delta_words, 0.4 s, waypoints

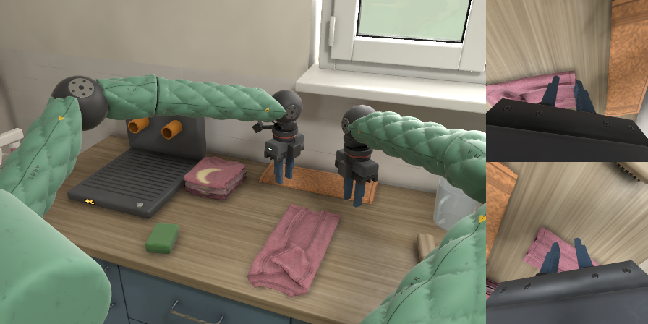R 270 632 975, 0 100 0, 44 0 -90, 29. L 102 631 1091, 0 100 0, 73 0 68, 30. Camera 744, -1 47 88, 100 2 0

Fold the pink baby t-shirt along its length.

R left 2 down 9 away 32 cw 26 L right 4 down 7 away 1 ccw 11
